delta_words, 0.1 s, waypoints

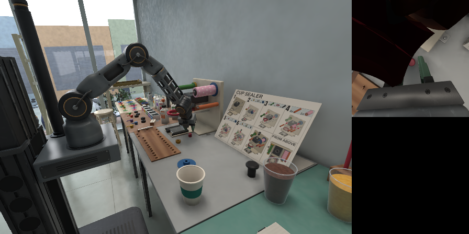R 57 389 939, 18 87 46, 94 0 -35, 35. Base. Camera 452, -2 32 95, 100 7 0

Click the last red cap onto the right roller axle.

R right 1 down 8 away 2 tipaway 0 B500500500
